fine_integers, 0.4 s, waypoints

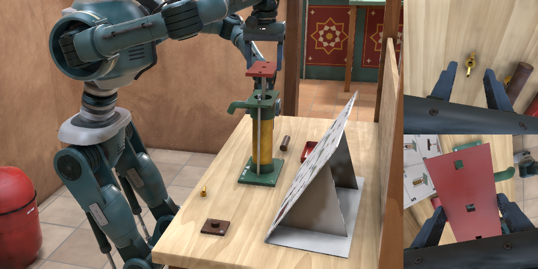R 492 -5 332, 1 -1 -100, -100 1 -1, 74. L 455 200 46, 0 0 -100, 100 -1 0, 40. Base. Camera 743 -1390 681, -28 89 -37, 96 29 -3
49219,-541,33236,22120,-22306,158,7392,45513,19981,4564,22314,22096,75,3977,0,0,0

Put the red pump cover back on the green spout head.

49184,-534,32555,22077,-22311,147,6333,45480,19985,4583,22186,22170,26,3977,19,5,2
